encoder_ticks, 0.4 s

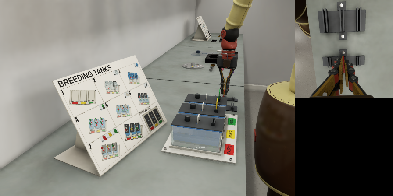R joints 47 9 41 105 1 24 -138, 334 -323 48, 0 1 -100, 100 -1 0, 2. Torso joints 277. Base. Camera 315 1013 479, 28 -90 -34, -95 -30 -1
2585,2154,2519,3248,2061,2318,483,2,277,0,0,2048

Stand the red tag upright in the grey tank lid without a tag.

2584,2138,2509,3256,2060,2336,484,0,277,0,0,2048
